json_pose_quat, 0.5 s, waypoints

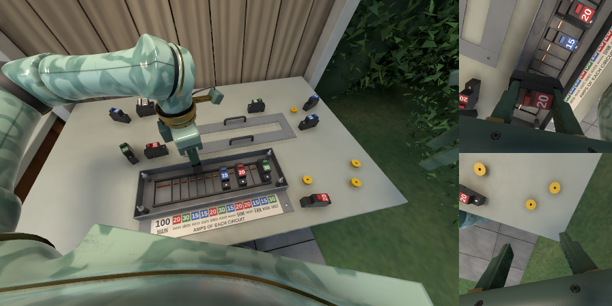R 391 -401 213, 0 0 -100, 80 -60 0, 66. L 346 142 161, 0 2 -100, -85 -53 -1, 43. Base. Head 9 56. Camera 140 11 490, 55 9 -83, 15 -99 0
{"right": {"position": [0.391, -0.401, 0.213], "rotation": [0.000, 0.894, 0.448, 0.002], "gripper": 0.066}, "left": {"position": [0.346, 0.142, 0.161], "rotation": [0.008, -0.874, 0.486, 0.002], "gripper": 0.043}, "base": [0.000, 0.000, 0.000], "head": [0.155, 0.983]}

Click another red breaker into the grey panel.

{"right": {"position": [0.391, -0.400, 0.213]}, "left": {"position": [0.328, 0.109, 0.131], "rotation": [0.002, -0.824, 0.567, 0.000], "gripper": 0.031}, "head": [0.152, 0.982]}
